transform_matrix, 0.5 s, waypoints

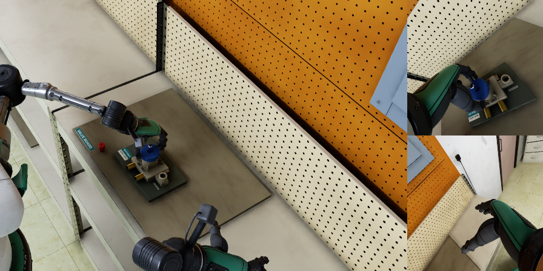R 549 -150 434, 44 70 -56, 70 -66 -28, 96, tips 15 -12 123, 21 106 124, 4 106 125, -13 107 122, -28 104 102. L 452 377 106, -1 0 -100, -91 -41 1, 62, tips 15 -8 124, 23 -85 125, 6 -85 125, -10 -40 66, -22 -39 60. Base. Camera 321 -584 1261, 20 64 -74, 98 -20 8
right matrix: 0.569 0.696 0.439 0.549 0.268 -0.661 0.701 -0.150 0.778 -0.281 -0.562 0.434; gripper: 0.096; thumb: 0.015 -0.012 0.123; index: 0.021 0.106 0.124; middle: 0.004 0.106 0.125; ring: -0.013 0.107 0.122; little: -0.028 0.104 0.102
left matrix: 0.413 -0.911 -0.008 0.452 -0.911 -0.413 0.000 0.377 -0.003 0.007 -1.000 0.106; gripper: 0.062; thumb: 0.015 -0.008 0.124; index: 0.023 -0.085 0.125; middle: 0.006 -0.085 0.125; ring: -0.010 -0.040 0.066; little: -0.022 -0.039 0.060
base: 0.000 0.000 0.000

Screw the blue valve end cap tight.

right matrix: 0.569 0.696 0.439 0.550 0.267 -0.661 0.701 -0.150 0.778 -0.282 -0.562 0.433
left matrix: 0.946 -0.325 -0.001 0.452 -0.325 -0.946 0.018 0.378 -0.006 -0.016 -1.000 0.107; index: 0.023 -0.086 0.125; little: -0.021 -0.039 0.060
